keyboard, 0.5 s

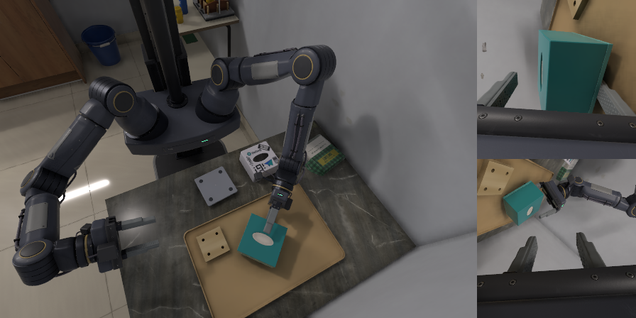R -185 602 139, 91 24 34, -8 -69 72, 55. L 124 746 190, -37 31 -88, 12 95 29, 110. Base. Camera 818, 4 86 51, 100 -5 0

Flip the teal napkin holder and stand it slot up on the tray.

L> d3 f2 w9 x1
